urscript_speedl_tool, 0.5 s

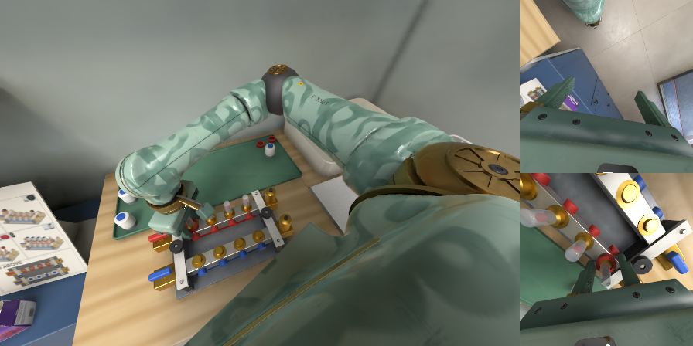R -175 428 187, 2 100 1, -14 1 -99, 42. L -446 287 -273, -1 100 0, -31 0 -95, 110. Base. Head -42 50. Camera 1410, 0 77 64, 100 0 0

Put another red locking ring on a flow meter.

speedl(in_tool([0.020, -0.067, -0.131, 0.00, 0.00, 0.05]), a=5) # right
rq_move(159) # right
speedl(in_tool([0.000, 0.000, 0.000, 0.00, 0.00, 0.00]), a=5) # left
rq_move(0) # left
set_base([0.000, 0.000, 0.000])
set_head([0.00, 0.00])
